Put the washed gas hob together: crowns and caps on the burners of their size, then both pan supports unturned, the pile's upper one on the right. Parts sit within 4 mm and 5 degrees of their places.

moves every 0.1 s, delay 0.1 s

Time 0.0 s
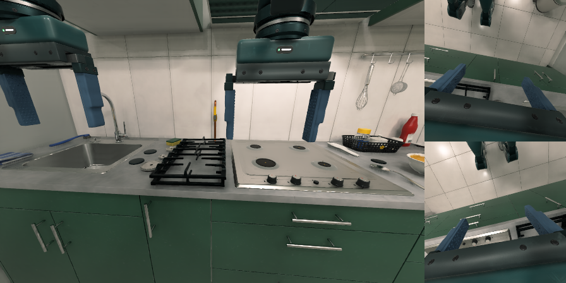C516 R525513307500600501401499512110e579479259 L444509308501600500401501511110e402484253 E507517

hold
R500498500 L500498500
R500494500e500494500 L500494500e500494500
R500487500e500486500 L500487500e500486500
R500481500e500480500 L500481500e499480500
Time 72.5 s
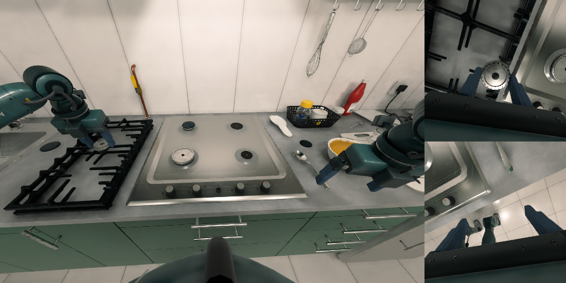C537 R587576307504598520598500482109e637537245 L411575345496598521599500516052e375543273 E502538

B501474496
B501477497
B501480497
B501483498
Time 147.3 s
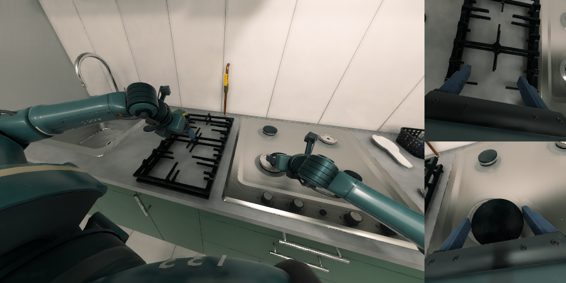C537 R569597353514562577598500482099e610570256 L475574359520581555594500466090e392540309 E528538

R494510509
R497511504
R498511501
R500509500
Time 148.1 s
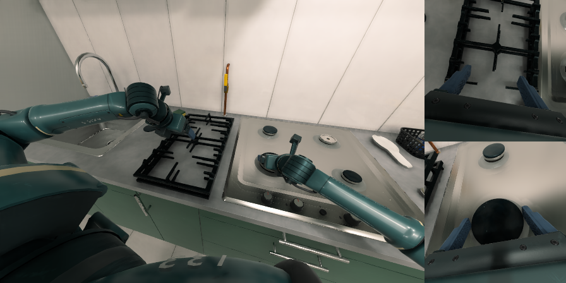C537 R566603358514561578598500482099e607573258 L475574360520581555594500466090e392540310 E528538

hold
R500501500
hold
R500499500 L499500501
R500494500e502494501 L496501504500499500500
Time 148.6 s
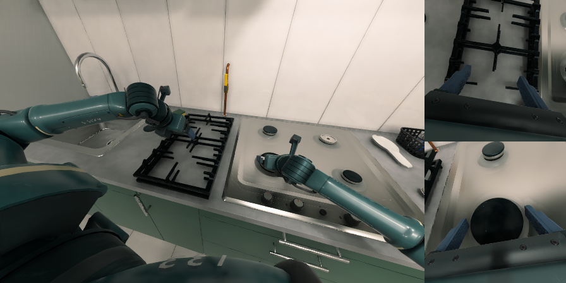C537 R566604357514562577598499482109e607573257 L475574359520581555594500466090e392540309 E528538

R501487498e504491501 L491502509
R506478490499502501500e509488498 L483505519500497500500
R512473481497503501500 L476507527500496500500
R520474469494505501500 L470508534500495500500
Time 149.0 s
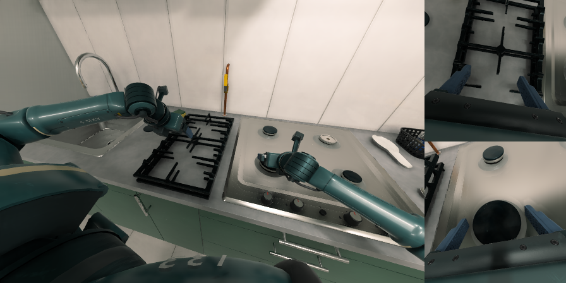C537 R567599356515562577598500481109e609570257 L471575364519581556595500468090e391540308 E528538

R526478460493506501500 L465508538500494500500
R529483455492507502500 L464509539500493500500
R529485454492507503500 L464509539500493500500
R529488453492507503500 L464509539500494501500
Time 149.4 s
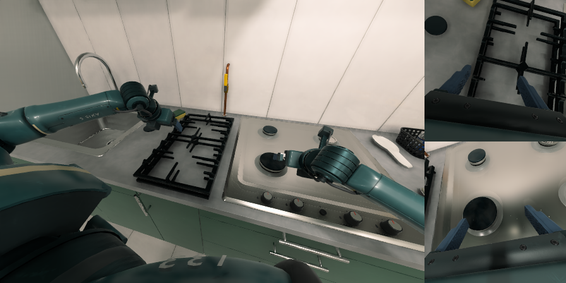C537 R578588338520570569596500472109e620563246 L456579381514581557597499477090e389540305 E528538

R530490451492508503500 L464509540501494501500
R530492451492508503500e520487461 L465509539501494500500
R530492452492507503500e518484459 L465509539500493500500
R530491452492507503500 L465508540500493500500
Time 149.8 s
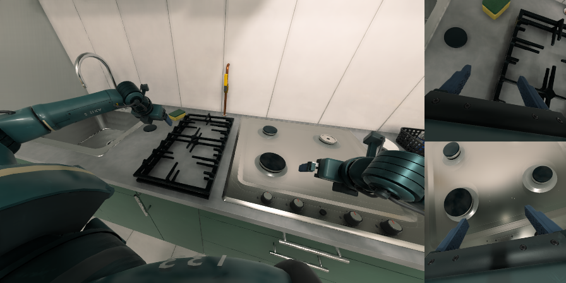C537 R590584318523578559592501462109e628558230 L441583398508581558599500486090e391541308 E528538

R529492451492507504500 L466509540500494500500
R529492451492507504500 L466510539501494500500
R530491451492507503500 L466513538501493500500
R529491452492508503500 L469519536500493500500
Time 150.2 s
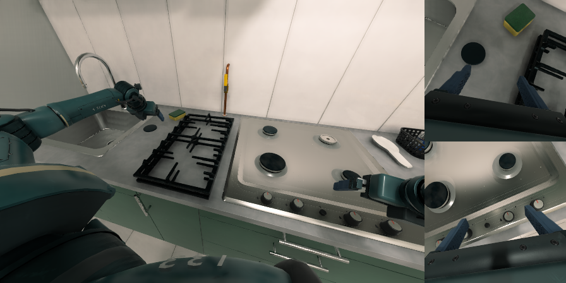C537 R602580298524584548588502453109e632551210 L426587415503581559600500495090e396544314 E528538

R529491452492508503500 L471526534500493501500
R527492456493507503500 L477531527501494501500
R524493460494506503500 L483532520501495500500e519509517
R517495471495504502500 L489524513500496500500
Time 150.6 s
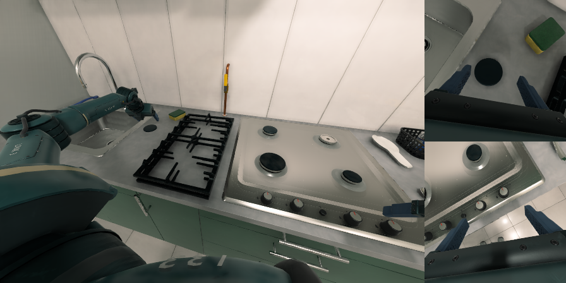C537 R613577280525589538583501445109e631546194 L415597427498581558600500504090e403547321 E528538

R511497482497503501500 L494515508
R506499492 L499508503
hold
L501500500
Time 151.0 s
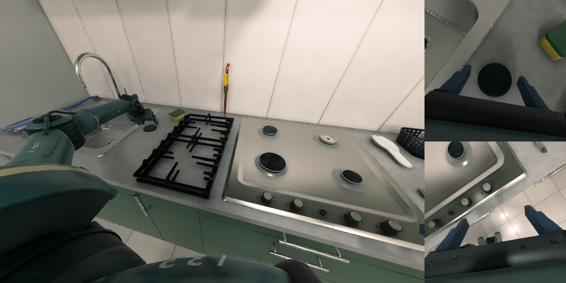C537 R618575272524591533581500441109e629542184 L412604431496581558600500508090e408549324 E528538

R500500500
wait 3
L501500501
hold
hold
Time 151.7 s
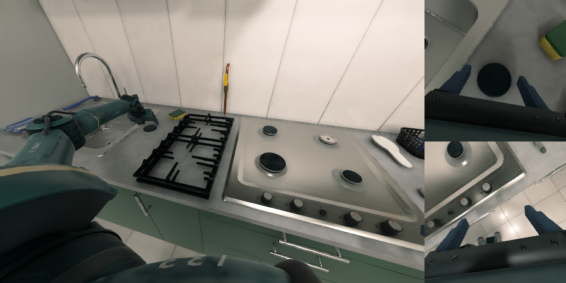C537 R618575271525591533581500441109e629542184 L412604431496581558600500508090e408549325 E528538

hold
L501505499
L501510498
L501514498
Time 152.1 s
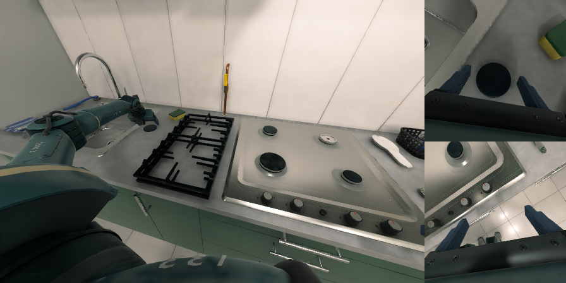C537 R618575271525591533581500441109e629542184 L413606431496581558600500508090e408550325 E528538

L500513499
L500508500
hold
L500501500
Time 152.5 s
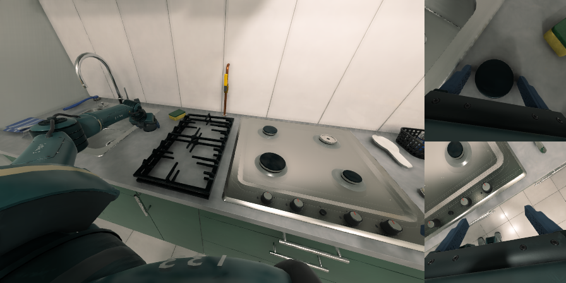C537 R618575272525591533581500441109e629542184 L413610430496581558600500508090e408551325 E528538

hold
L500501500500499500460
L500501500500499500460
L499501500500500501460
L498501500500500501460
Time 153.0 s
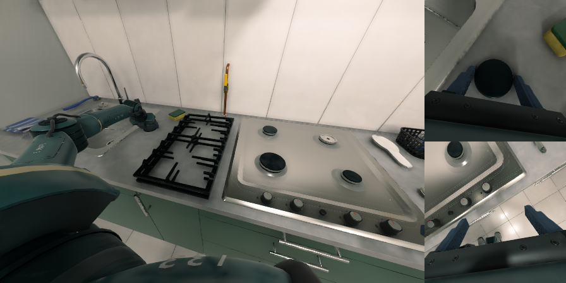C537 R618575272524591533581500441109e629542184 L413610430496581558600500508075e408551325 E528538

L499500500500500500490
L499494500500500500490
L500486500500500500490
L505472497500501500500
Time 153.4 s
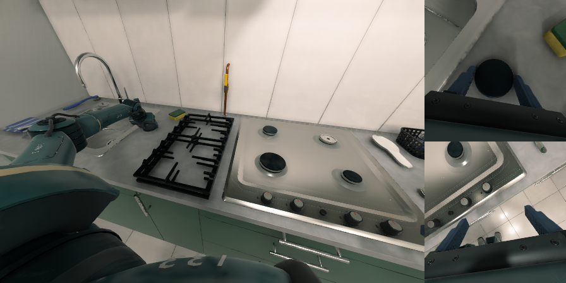C537 R618575271525591533581500441109e629542184 L413607430495581558600500508074e408550324 E528538

L510462492500503500500
L518457485500505500500
L525460478500506500500
L533470471500507500500
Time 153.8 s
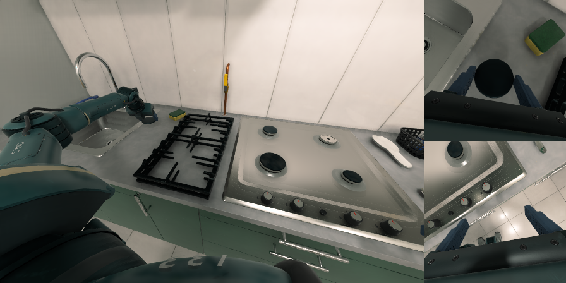C537 R618575271525591533581500441109e629542184 L418593426498581559600500503074e403546321 E528538

L540480466500508500500
L542487463500507499500
L542489463500507499500
L542489463499507500500
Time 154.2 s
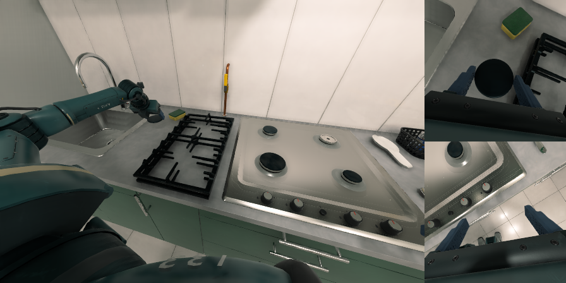C537 R618575271525591533581500441109e629542184 L434585411504581559600500493074e395543314 E528538

L543489463499507500500
L544489463500507499500
L543489463500508499500
L543490462499508500500
